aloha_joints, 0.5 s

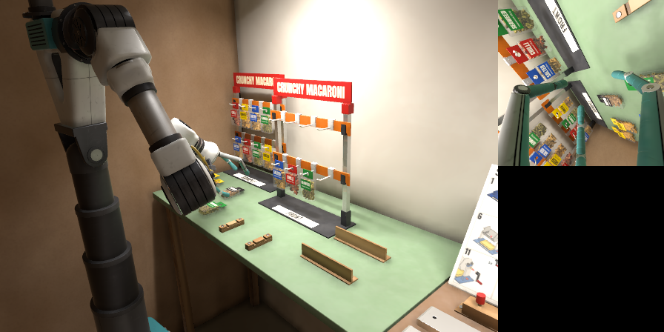R joints 1 37 -60 126 -27 -78 -43, 448 -137 134, 73 -7 -67, -24 91 -35, 89, tips 0 -38 200, 66 38 199, -33 19 200. Torso joints 529. Base. Camera -374 -1014 572, 67 67 -32, 69 -72 -6
[0.011, 0.654, -1.045, 2.204, -0.476, -1.370, -0.756, 0.51, 0.000, -0.038, 0.200, 0.066, 0.038, 0.199, -0.033, 0.019, 0.200, 0.529, 0.000, 0.000, 0.000]

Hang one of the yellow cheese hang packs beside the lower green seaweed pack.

[0.368, 0.122, -0.982, 1.853, 0.079, -1.798, -0.959, 0.51, 0.000, -0.038, 0.200, 0.066, 0.038, 0.199, -0.033, 0.019, 0.200, 0.529, 0.000, 0.000, 0.000]
